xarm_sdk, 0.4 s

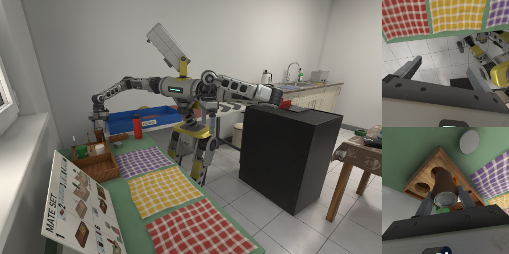R 398 -422 148, 26 22 -94, -66 75 0, 56. L 251 320 306, 0 0 -100, -64 -77 -1, 110. Base. Camera 902 746 592, -73 -58 -35, -62 78 -1
right.set_servo_cartesian([397.7, -421.7, 147.5, 179.9, 19.9, -139.0])
right.set_gripper_position(436)
left.set_servo_cartesian([250.6, 319.6, 305.7, -179.7, 0.0, -39.5])
left.set_gripper_position(850)
base.move(0.0, 0.0, 0.0)

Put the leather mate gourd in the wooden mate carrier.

right.set_servo_cartesian([415.1, -428.7, 122.3, 179.9, 19.9, -142.5])
right.set_gripper_position(400)
left.set_servo_cartesian([250.3, 319.7, 305.7, -179.7, 0.0, -39.5])
base.move(-0.1, 0.0, 0.0)
